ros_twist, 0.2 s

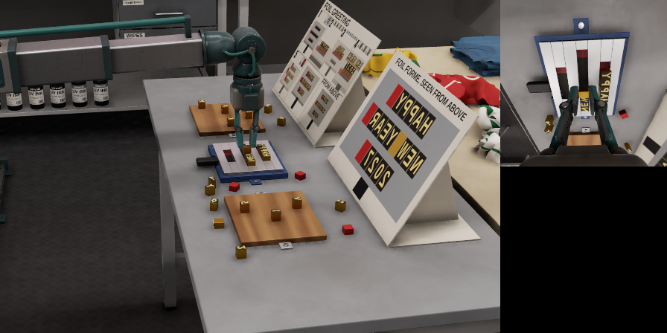R 859 -2 58, 0 0 -100, 100 -1 0, 17. Base. Camera 482 -1742 808, 20 89 -42, 98 -21 2

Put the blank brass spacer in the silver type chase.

twist: {linear: {x: 0.001, y: 0.000, z: -0.007}, angular: {x: 0.00, y: 0.00, z: 0.00}}
gripper: {position: 0.007}
cmd_vel: {linear: {x: 0.000, y: 0.000}, angular: {z: 0.00}}
